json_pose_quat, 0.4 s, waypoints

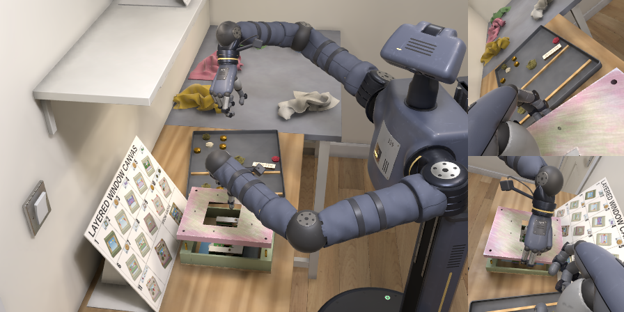R 482 -241 323, -31 5 -95, 58 80 -15, 25, tips 17 19 107, 17 75 108, 7 43 74, -10 40 66, -21 39 59. L 518 -92 128, -1 0 -100, 26 96 0, 53, tips 15 -11 124, 24 -79 125, 6 -79 125, -10 -43 56, -22 -42 51. Base. Camera 653 1139 1165, -9 -81 -59, -99 13 -2
{"right": {"position": [0.482, -0.241, 0.323], "rotation": [0.156, -0.315, -0.936, 0.025], "gripper": 0.025, "thumb": [0.017, 0.019, 0.107], "index": [0.017, 0.075, 0.108], "middle": [0.007, 0.043, 0.074], "ring": [-0.010, 0.040, 0.066], "little": [-0.021, 0.039, 0.059]}, "left": {"position": [0.518, -0.092, 0.128], "rotation": [0.005, -0.133, -0.991, 0.002], "gripper": 0.053, "thumb": [0.015, -0.011, 0.124], "index": [0.024, -0.079, 0.125], "middle": [0.006, -0.079, 0.125], "ring": [-0.010, -0.043, 0.056], "little": [-0.022, -0.042, 0.051]}, "base": [0.000, 0.000, 0.000]}

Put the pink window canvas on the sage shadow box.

{"right": {"position": [0.482, -0.240, 0.323], "thumb": [0.017, 0.020, 0.106], "index": [0.017, 0.074, 0.108], "middle": [0.007, 0.044, 0.074], "little": [-0.021, 0.039, 0.058]}, "left": {"position": [0.517, -0.098, 0.114], "rotation": [-0.001, -0.135, -0.991, -0.003], "gripper": 0.038, "thumb": [0.016, -0.031, 0.122], "index": [0.022, -0.068, 0.124], "middle": [0.006, -0.070, 0.123], "little": [-0.022, -0.042, 0.050]}, "base": [0.000, 0.000, 0.001]}
